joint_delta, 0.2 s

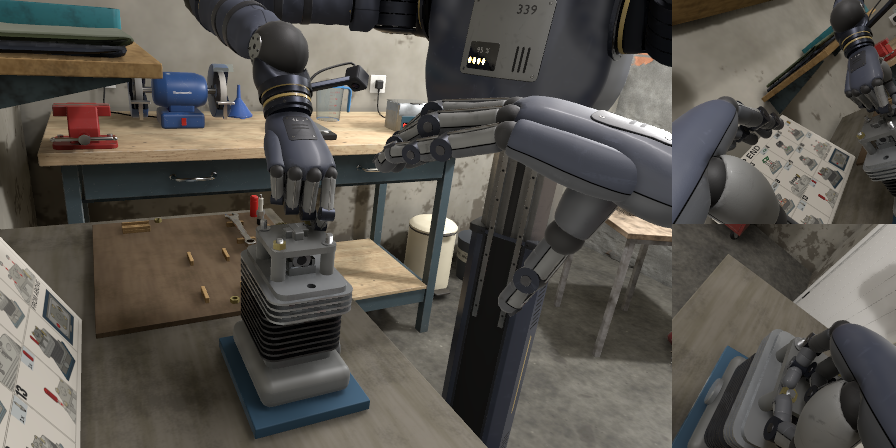R joints 89 43 -104 115 73 -42 16, 465 -54 1052, -1 -1 -100, 47 88 -1, 0, tips 20 38 104, 19 60 106, 7 45 62, -10 42 56, -22 42 51. L joints 52 36 -27 64 120 -87 -73, 592 197 1167, 3 -65 -76, -3 76 -65, 96, tips 15 12 123, 21 -106 124, 4 -107 125, -13 -107 121, -28 -103 103. Torso joints 829. Base. Camera 896 335 1286, -73 -58 -36, -65 76 7

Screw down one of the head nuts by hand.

R460504543528364436695500t500501500i500501500m500499500r500500501l500499501 L502498497494499500497500t500499501i500500500m500501500l500498500 T501
